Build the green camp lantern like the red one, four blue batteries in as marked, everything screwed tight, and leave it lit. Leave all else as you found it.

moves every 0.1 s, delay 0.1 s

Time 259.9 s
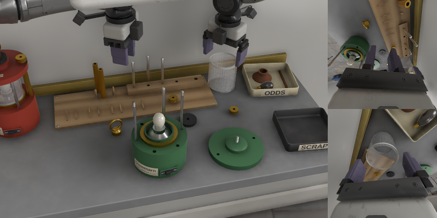C540 R540672510500600500579500439094e600582475 L468651481500600500532500595032e399590439

L466532537500499500500
L479534522
L492531508
L500520500
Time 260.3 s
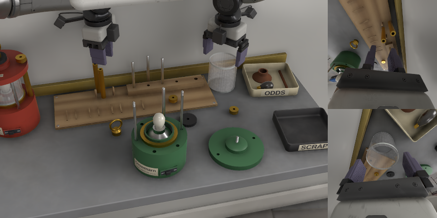C540 R540672510500600500579500439094e600582475 L456664494500600499531500595032e401590440

hold
hold
L501500500
L501502499
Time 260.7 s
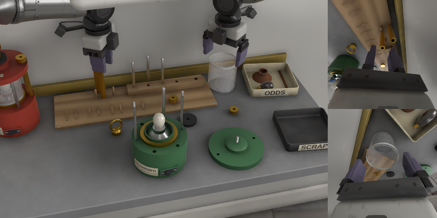C540 R540672510500600500579500439094e600582475 L456667494500600500531500595032e402591440

L501509499
L501516499
L502519499
L501516500
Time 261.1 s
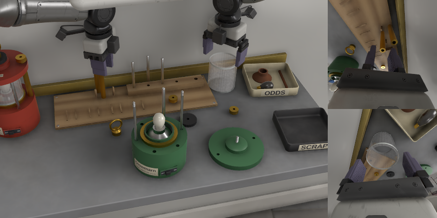C540 R540672510500600500579500439094e600582475 L457672493500600500531500595032e405593440

L500509500
L499503500
hold
L499500500501499500477
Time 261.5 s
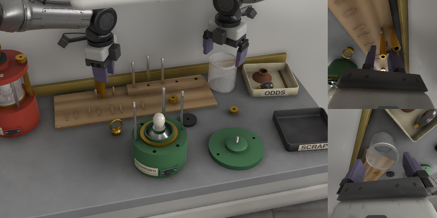C540 R540672510500600500579500439094e600582475 L457675493500600500531500595032e406593440

hold
L500500500500500500500
hold
hold
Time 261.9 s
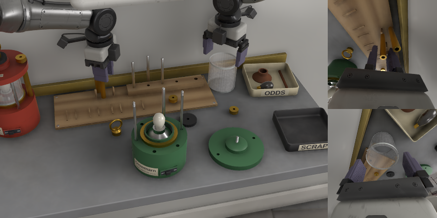C540 R540672510500600500579500439094e600582475 L456675494500600500530499595016e406593440

hold
L500500500500500500495
L500500500500500500495
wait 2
L501486499500502500500
L503471497500505500500
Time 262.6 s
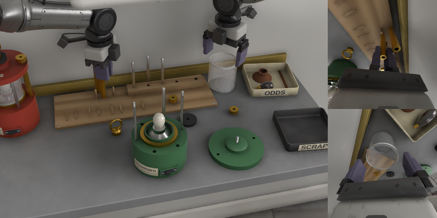C540 R540672510500600500579500439094e600582475 L457675493500600500531500595013e405593440

L512458488500516500500
L523454476500528500500
L532455466499537500500
L535459462499542500500
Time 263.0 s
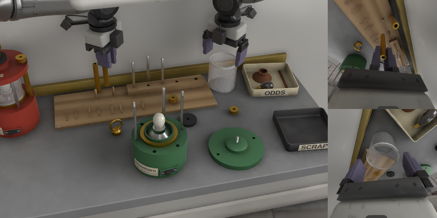C540 R540672510500600500579500439094e600582475 L463657486500600501557499582013e398588441

L536462461500545500500
L537464460500547500500
L537464460499548500500
L538464460499549500500
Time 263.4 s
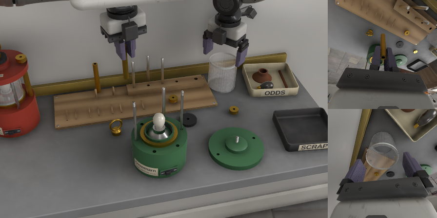C540 R540672510500600500579500439094e600582475 L478641470500600501595499530013e401583449

L538465459499548500500
L538465459500547500500
L539466458500544500500
L539470459499539500500
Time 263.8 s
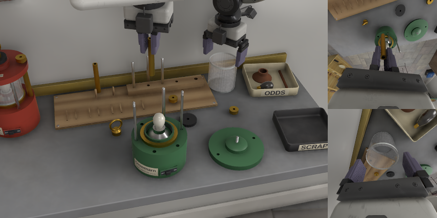C540 R540672510500600500579500439094e600582475 L494626452500600500593500462013e415579461

L532487466499530500500
L523505475500521500500
L512515487500511500500
L505515496
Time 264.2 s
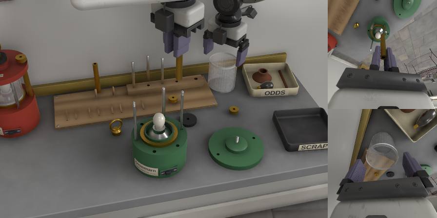C540 R540672510500600500579500439094e600582475 L505623439500600500571500429013e428579465

L500509500
hold
hold
hold
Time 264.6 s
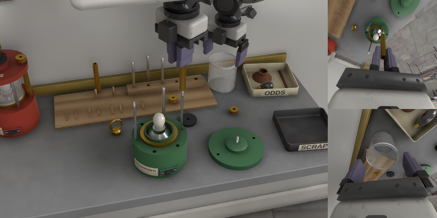C540 R540672510500600500579500439094e600582475 L506626439500600500570500429013e428580465

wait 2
L500503501
L500506501
L500507500
L500506500
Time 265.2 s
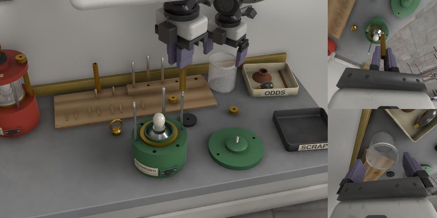C540 R540672510500600500579500439094e600582475 L506628439500600500570500429013e428580464

hold
hold
hold
hold
L500503500
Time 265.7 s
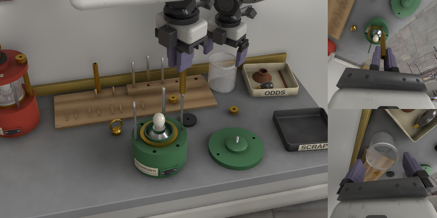C540 R540672510500600500579500439094e600582475 L506629439500600500570500429013e428581464

L500506500
L500508500
L500506500
L500504500
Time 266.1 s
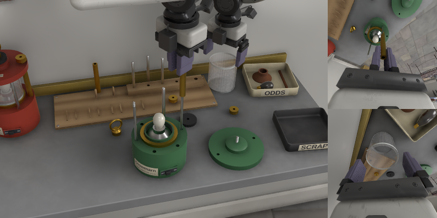C540 R540672510500600500579500439094e600582475 L506632439500600500570500429013e428581463

L500501500
hold
hold
hold
L500509500
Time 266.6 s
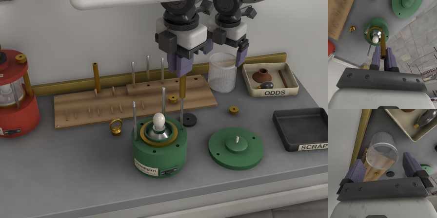C540 R540672510500600500579500439094e600582475 L506632439500600500570500429013e428581463

L500518500e498508493
L500523499e498510491
L500524499
L500525500
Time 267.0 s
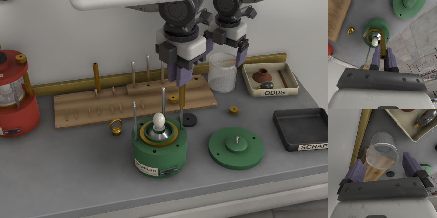C540 R540672510500600500579500439094e600582475 L506641439500600500570500429013e427585460

L500525500
L500525500
L500524500
L500522500
